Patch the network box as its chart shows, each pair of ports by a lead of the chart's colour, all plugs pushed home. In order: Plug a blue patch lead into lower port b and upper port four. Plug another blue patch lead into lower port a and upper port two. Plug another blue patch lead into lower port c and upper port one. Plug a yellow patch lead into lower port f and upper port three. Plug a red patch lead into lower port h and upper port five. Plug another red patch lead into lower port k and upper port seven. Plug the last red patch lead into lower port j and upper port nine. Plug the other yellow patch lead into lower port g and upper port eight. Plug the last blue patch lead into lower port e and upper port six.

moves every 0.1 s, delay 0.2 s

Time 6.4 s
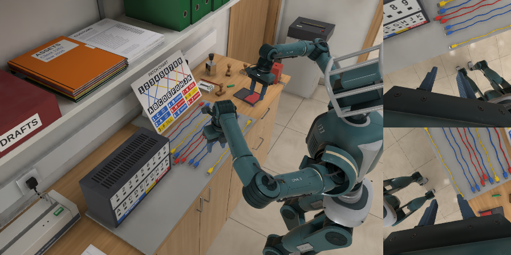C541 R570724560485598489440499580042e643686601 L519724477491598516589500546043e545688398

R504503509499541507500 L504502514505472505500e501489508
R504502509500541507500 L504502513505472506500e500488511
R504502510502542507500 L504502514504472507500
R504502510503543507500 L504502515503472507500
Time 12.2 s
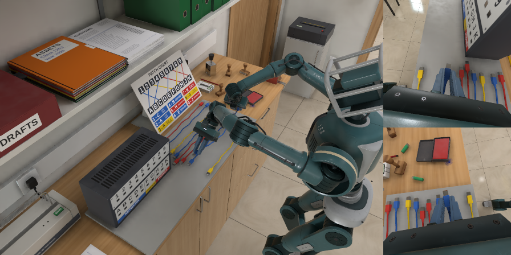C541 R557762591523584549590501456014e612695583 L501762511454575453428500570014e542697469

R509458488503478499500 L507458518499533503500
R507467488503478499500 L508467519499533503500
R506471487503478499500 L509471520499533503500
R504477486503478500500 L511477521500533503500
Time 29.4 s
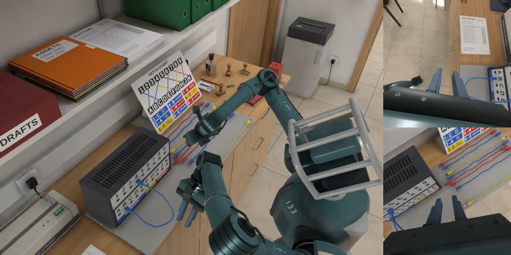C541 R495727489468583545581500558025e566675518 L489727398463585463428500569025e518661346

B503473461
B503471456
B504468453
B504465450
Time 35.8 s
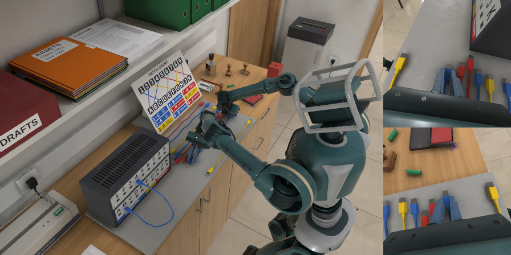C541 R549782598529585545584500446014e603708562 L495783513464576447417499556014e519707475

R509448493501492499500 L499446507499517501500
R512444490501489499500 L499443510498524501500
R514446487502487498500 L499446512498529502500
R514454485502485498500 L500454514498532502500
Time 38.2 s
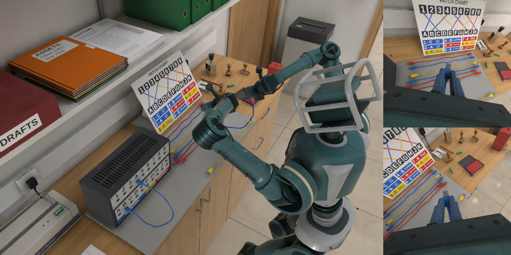C541 R561727565476574562593500536014e639672565 L511727543460564565585501552014e509670439

B498512513
B498516518
B498519522
R500500500 B497523526
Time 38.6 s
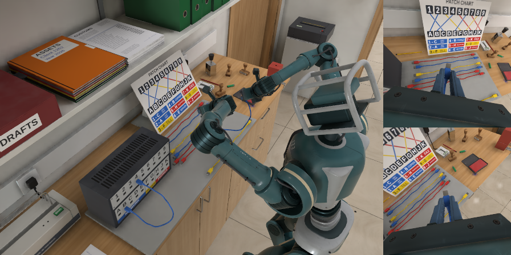C541 R555727561474574562592500539014e635672563 L506727537458564564584501555014e508670434

B496527531
B496530534
B495532536
B495534539
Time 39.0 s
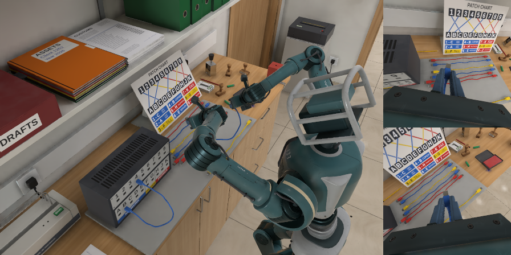C541 R540727546469574559589500546014e620672556 L492727518452564560579501562014e504670417

B495535540
B495536541
B494536542
B494536542
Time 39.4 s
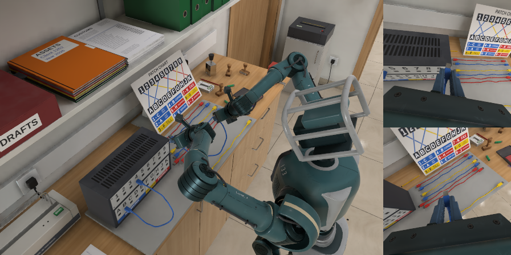C541 R520727523462574555582500557014e599672543 L476727489445564554571501571014e500670391

B494535540
B495534539
B496532536
B496529534
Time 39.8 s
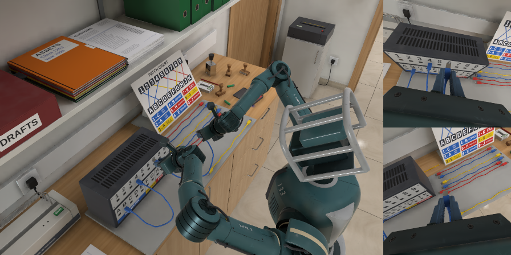C541 R503727496456574550574500567014e578672526 L464727457439564546561501579014e500670362

B496526530
B497523527
B497520522
B498516518
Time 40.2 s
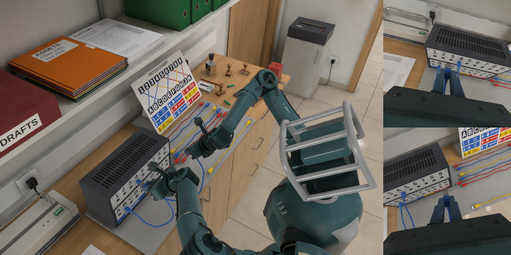C541 R491727473451574545567500574014e563672510 L457727431435564540553501585014e502670339

B499511513
L500500501 B499506508
hold
hold
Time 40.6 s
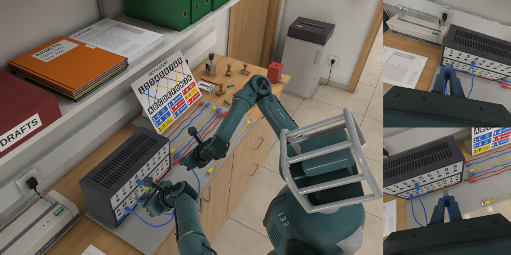C541 R487727462449574543563499577014e555672501 L454727417433564537548501588014e504670327

hold
hold
hold
hold
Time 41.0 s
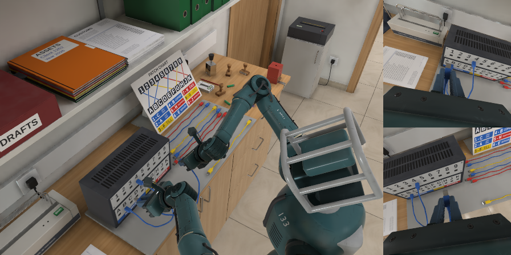C541 R487727462448574542563500578014e555672500 L454727417433564536548501588014e505670326

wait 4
R499502499500499500500 L496510502499501499500
R497505498500498500500 L492523505498502497500
R496508498500497500500 L487536507498502496500
R495509497500497500500 L484545509498503495500e486522516
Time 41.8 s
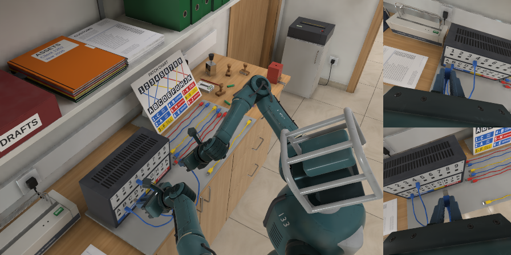C541 R486728461448574542562500578014e555672500 L453730418434566536549501587014e504671326

R494510496500497500500 L482550510497504494500e486525519
R494510496500496500500 L482550510496504494500e486528520
R495509497499496500500 L484545509497503495500e488527519
R497507498 L486538509498502496500
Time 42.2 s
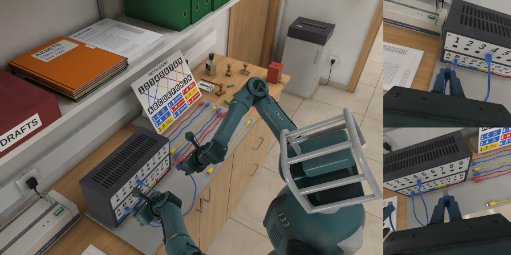C541 R484732460446574540559500581014e553674500 L446750422442573536553501585014e498680333

R499506499500499500500 L487530508
R499505499 L487522507499501500500
R499503499 L488514506
L491507506500500500500
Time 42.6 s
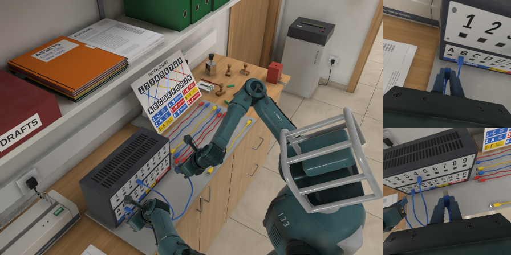C541 R483735459445575537556500583014e552676500 L439766426446576536556500583014e494692341

L494502504
L497500503
R500500500
L499500500
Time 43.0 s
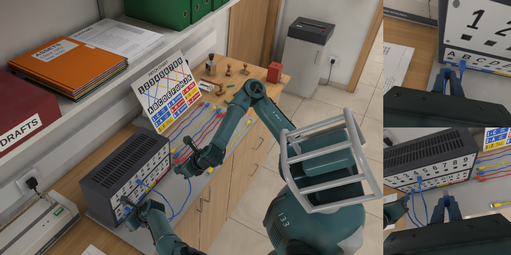C541 R482736459445575537556500583014e551676500 L436769428446576536556501583014e493696345

hold
hold
hold
L499499501
L497499502
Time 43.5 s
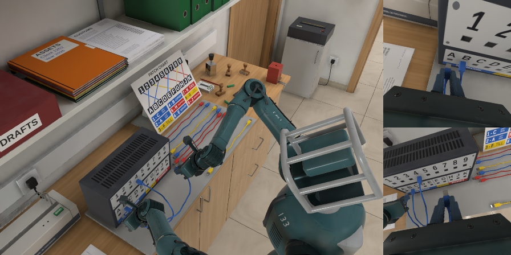C541 R482736459445575537556500583014e551676500 L435769428446576536556501583014e493696345

L496500503501500499500
L495500503
L496499503
L496499503
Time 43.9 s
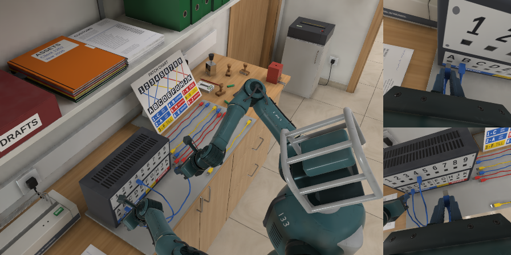C541 R482736459445575537556500583014e551676500 L434769429447577536556500583014e493697346

L495500503
L495501503
L495500503
L494500503
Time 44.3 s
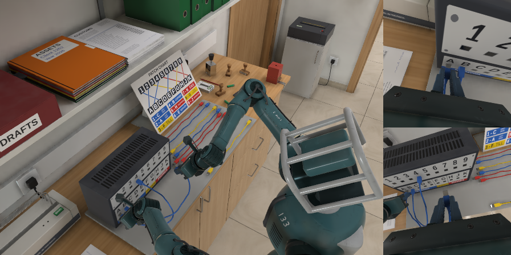C541 R482736459445575537556500583014e551676500 L432769431447577536556499583014e493698348

L493500504
L493500504
L491500505
L490500506
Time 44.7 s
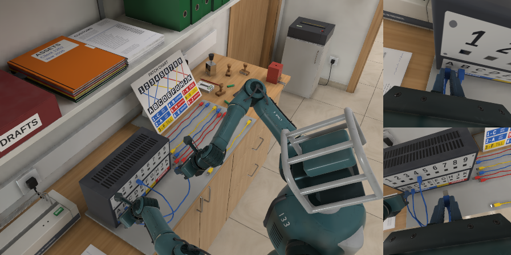C541 R483735459445574537556500583014e551676500 L431769432447577536556500583014e493700349

L492500504
L492500504
hold
hold
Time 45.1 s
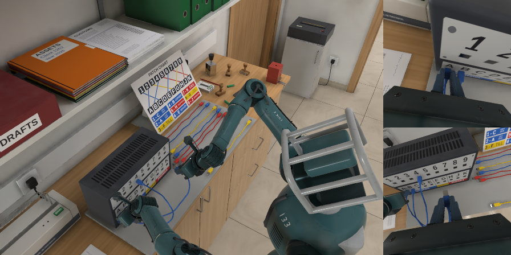C541 R483735459445574537556500583014e551676500 L430769432448577536556500583014e493701350

hold
L495500502
L497500501501500502510
L498500501501500501508
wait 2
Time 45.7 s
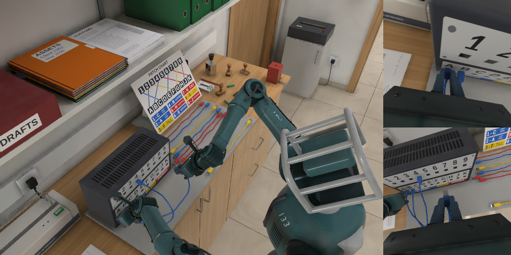C541 R482735459445575537556500583014e551676500 L430769432447577536556500583015e492700350

L501498499
L507490496e502486494
R499500499 L513480491
R499500498 L521468486
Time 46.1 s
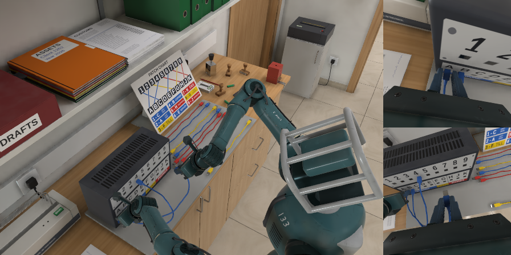C541 R482736459445575537556500583014e551676500 L430768432447576536556499583022e492700350

R498500498 L527460482
R496500496 L528456478500500501500
R492501493499499500500 L525456474500499501500
R482502486499499498500 L514459465500497501500e516472463
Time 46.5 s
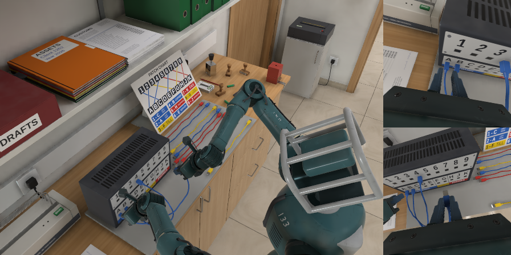C541 R482736458445575537556500583014e550676500 L438755426446576536556499583022e495688340

R471503479498499497500 L502465456501495501503e516480460
R463503472497500496500 L489474450502493501500e514490458
R458504468497499495500 L481480447502492502500e513497460
R456504467496499495500 L477483446501492503500e513500463
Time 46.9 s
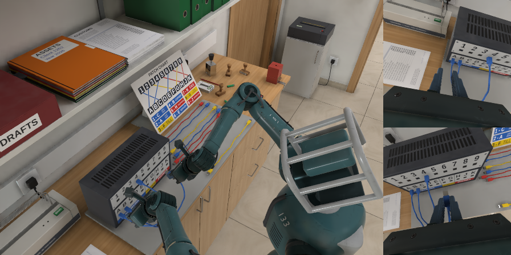C541 R474736452447577535555500583014e544677494 L445738411443575534552500586025e501676324

R457505468496499496500 L477484447501492503500e513502467
R462508474497499497500 L481487456500493503500e510506472
R467513483498499498500 L486490467500495502500e505512478
R474520495 L492494481500497501500e502510486
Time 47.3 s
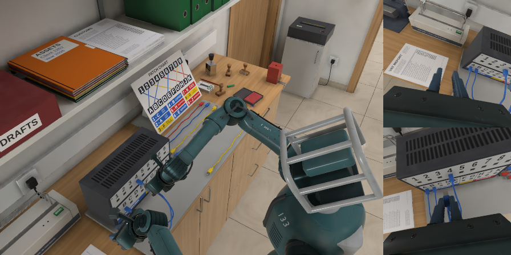C541 R455738438453583531555500584014e530682477 L435729388436571529541500591025e507675307

R482523505500500500500 L497498493500498501500
R486517508 L499499499
R490509507
R494504505
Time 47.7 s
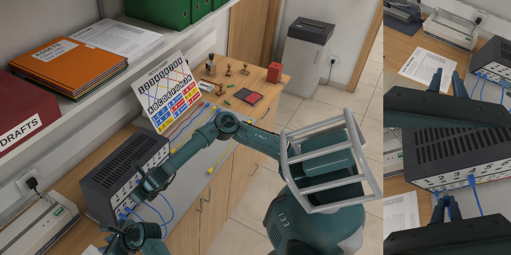C541 R443746434455584529554500584014e524689468 L431726378433569526536500593025e509679300

R496501503
hold
hold
hold
